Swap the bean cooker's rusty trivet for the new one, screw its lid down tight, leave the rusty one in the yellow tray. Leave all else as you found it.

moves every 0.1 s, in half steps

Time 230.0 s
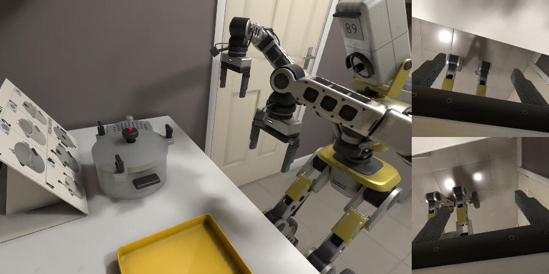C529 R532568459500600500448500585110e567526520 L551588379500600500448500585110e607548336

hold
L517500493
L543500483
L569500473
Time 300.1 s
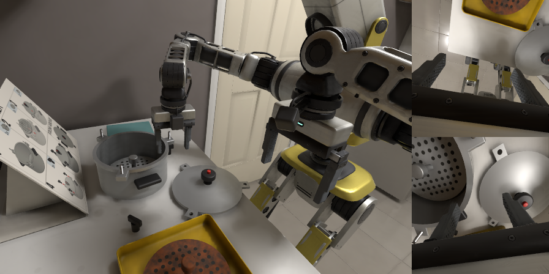C529 R488595393499600500594500535072e487532465 L546567331500600500448500585110e591529278

R600516482500522500500
R600516482500520500500
R595520484499520498500
R577530487499516498500
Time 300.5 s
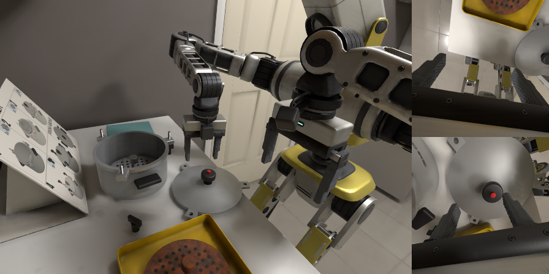C529 R508599389499600500598501521072e485532458 L546566331500600500448500585110e591529278

R546540492499510498500
R522536496
R506520500
hold
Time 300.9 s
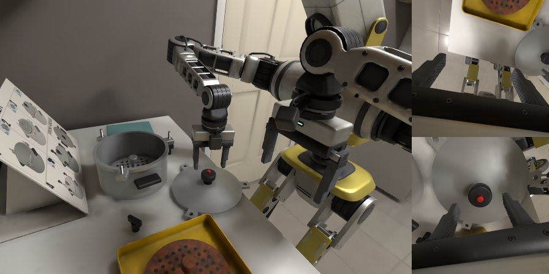C529 R513605388500600500598500519072e484535453 L546566331500600500448500585110e591529278

hold
hold
hold
R500516500
R500534500
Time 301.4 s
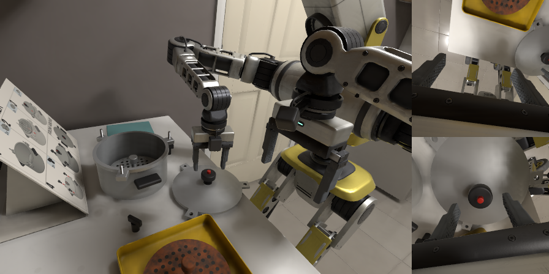C529 R513607388500600500598500519072e484535453 L546566331500600500448500585110e591529278

R500544500e497514488
R500542500e499512486
R499532498e498514490
R500522500
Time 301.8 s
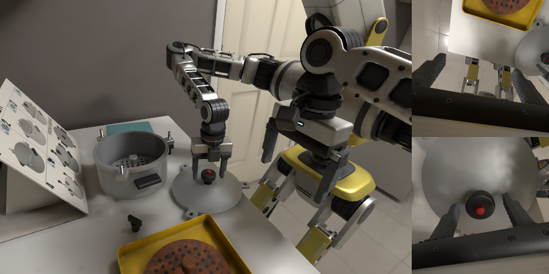C529 R513614388500600500598500519072e483539451 L546566331500600500448500585110e591529278

hold
R500502500
hold
R500500500500502500460
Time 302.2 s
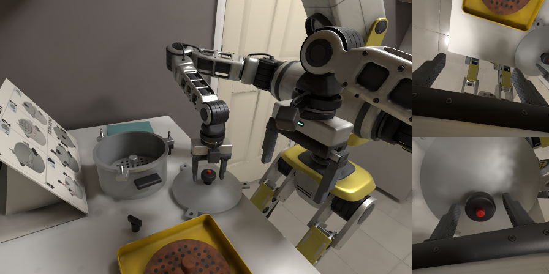C529 R513616388500600500598500519067e483539451 L546566331500600500448500585110e591529278

R500500500502500499460
R500500500502500499460
R500500500500500500490
R500486500500500500490
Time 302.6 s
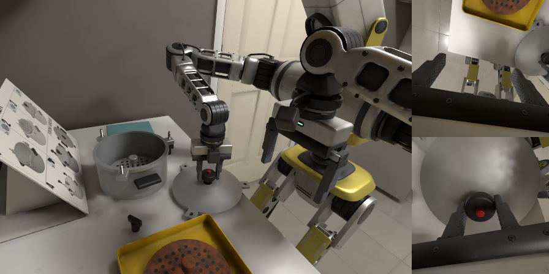C529 R513616388500600500598500518045e483539450 L546566331500600500448500585110e591529278

R500460500500500500490
R499428498
R499402498
R499396498
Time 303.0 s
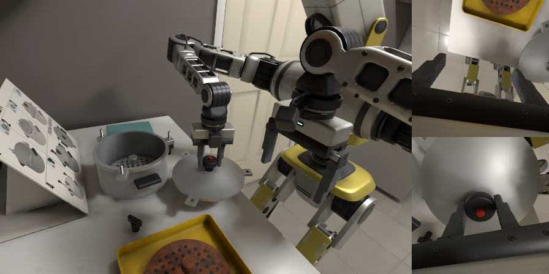C529 R513600388500600500598500518045e484534453 L545566331500600500448500585110e591529278

R499398498
R492404501500498500500e513456516
R475410503498496501500e516462524
R452430508498490501500e513480533
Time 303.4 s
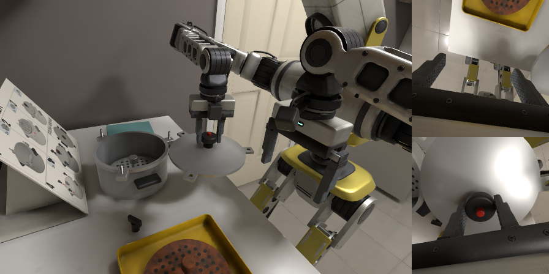C529 R511583389500600500598500520045e487525457 L546566331500600500448500585110e591529278

R427456512500484500500e509500533
R411474514500482500500e506508532
R407482515501482502500
R407482515499482503500
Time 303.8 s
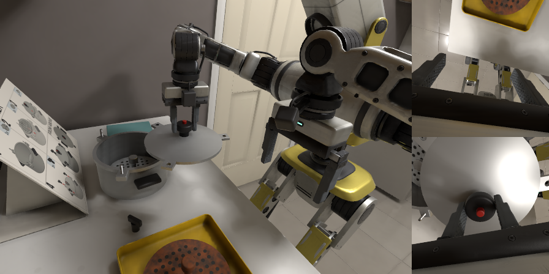C529 R493577392501600500595499533045e488526463 L545566331500600500448500585110e591529278

R407482515498480501500
R405482516500480500500
R405482516501480502500
R407482515501482502500
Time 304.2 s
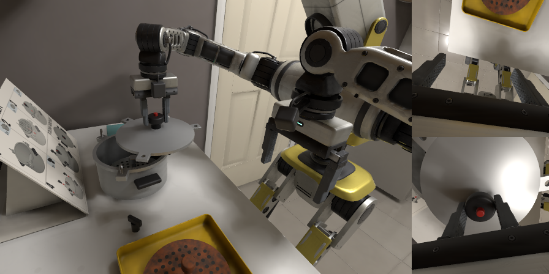C529 R470574396501600500588499548045e488528465 L545566331500600500448500585110e591529278

R407482515499482503500
R419496513499482503500
R436516508501486502500e494506485
R461532505500492500500e497506493
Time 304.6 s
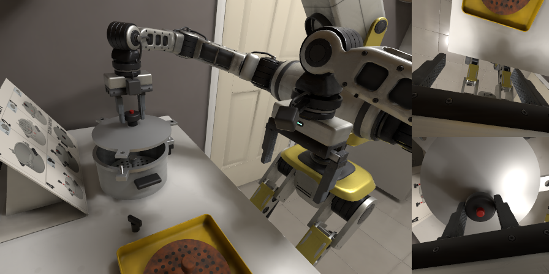C529 R455576398500600500582500558045e487530462 L545566331500600500448500585110e591529278

R483538500
R497532499
R504522499
R502510499
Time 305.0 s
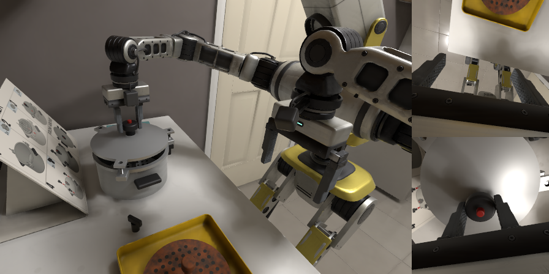C529 R453583398500600500581500558045e487532462 L545566331500600500448500585110e591529278

hold
hold
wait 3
R504492499
hold
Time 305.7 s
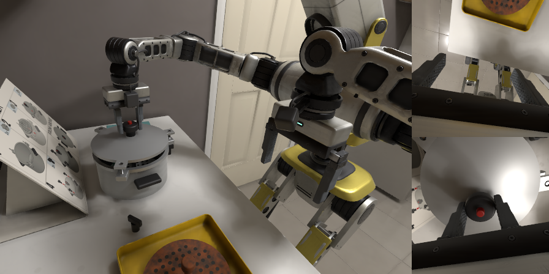C529 R454583398500600500581500558045e487532462 L545566331500600500448500585110e591529278

hold
R500494500
hold
R500496500
R502504499
R502514499
R501516502
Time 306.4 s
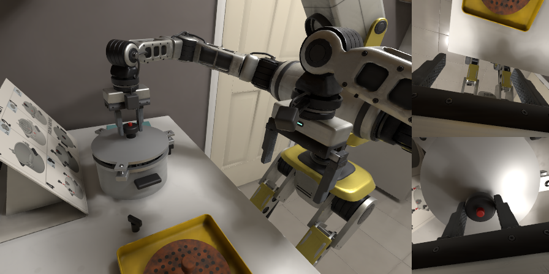C529 R454585398500600500581500558045e486533462 L545566331500600500448500585110e591529278

R501514502
R500510500
R502508499
hold
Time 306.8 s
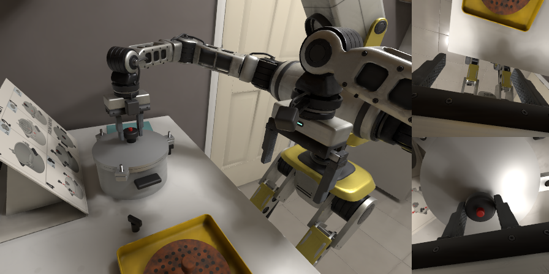C529 R454589398500600500581500558045e486534463 L545566331500600500448500585110e591529278

hold
R500498500
hold
R500502500500500500527
hold
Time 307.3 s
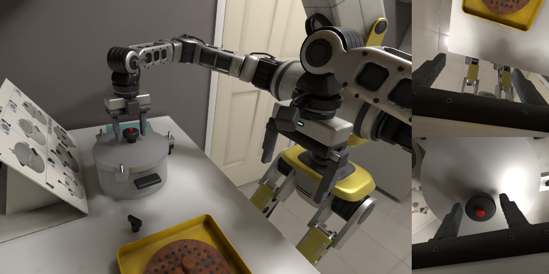C529 R454589398500600500581500558072e486534463 L546566331500600500448500585110e591529278

hold
R501502502
R501498502
R500480500
R500458500500500500468
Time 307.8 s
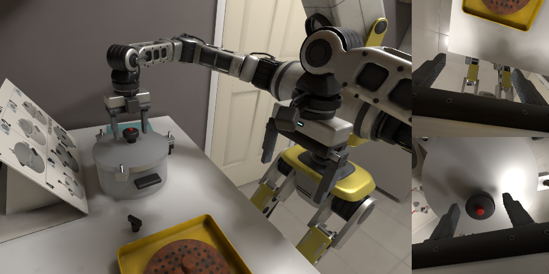C529 R454586398500600500581500558072e486534463 L546566331500600500448500585110e591529278

R500444500
R501440504500496500500
R509444512500486500500
R517454528500474500500
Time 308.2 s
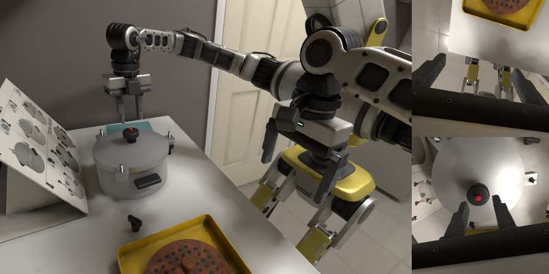C529 R455574400500600499577500564040e487530463 L546567331500600500448500585110e591529278

R528484549500454500500
R537516567500438500500e525514570
R543538576502428499500e534522581
R546544578502426499500
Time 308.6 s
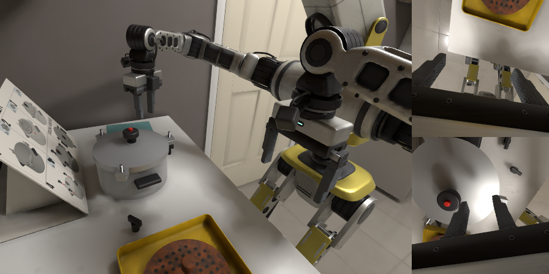C529 R463578414500600500540500592040e492532477 L546566331500600500448500585110e591529278

R545550577500426500500
R543556576500428500500
R540564568502434499500
R535574557502444499500
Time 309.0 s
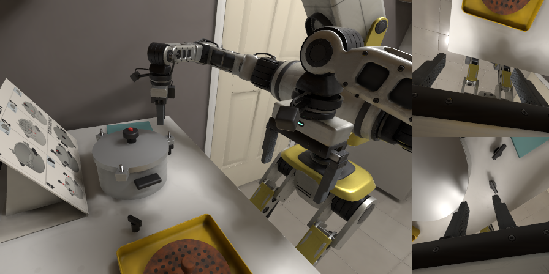C529 R472591430499600500491500600040e503540493 L546566331500600500448500585110e591529278

R527584545499456498500
R520590535499466498500
R513588523500478500500
R506576510500490500500
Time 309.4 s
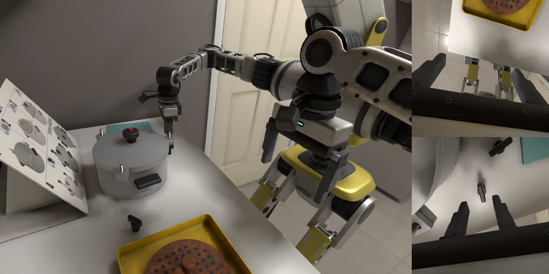C529 R476609436500600500469500595040e510545499 L546566331500600500448500585110e591529278

R501546504500496500500
hold
R500500500
hold
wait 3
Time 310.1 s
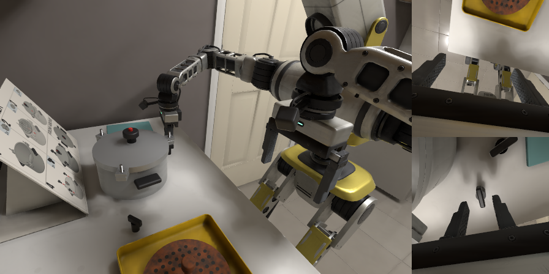C529 R476613436500600500468500595040e509546499 L546566331500600500448500585110e591529278

R498500501
hold
hold
hold
R500516500500502500500
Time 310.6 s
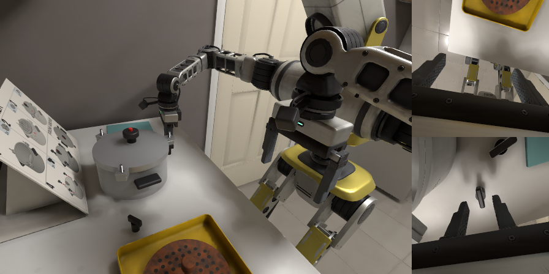C529 R476613436500600500468500595040e509546499 L546566331500600500448500585110e591529278

R500532500
R500532500
R500522500
R501512502
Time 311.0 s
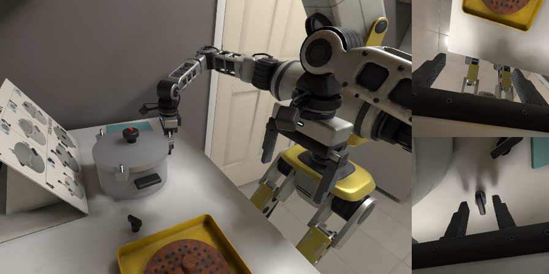C529 R476618436500600500469500595040e509546498 L546566331500600500448500585110e591529278

R500504500
hold
R500500500500500500460
hold
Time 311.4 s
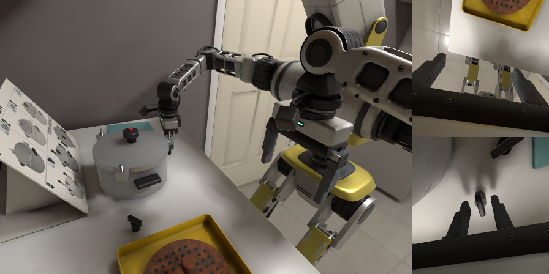C529 R476620436500600500469500595020e509546498 L546566331500600500448500585110e591529278

hold
hold
R500494500
R501470497
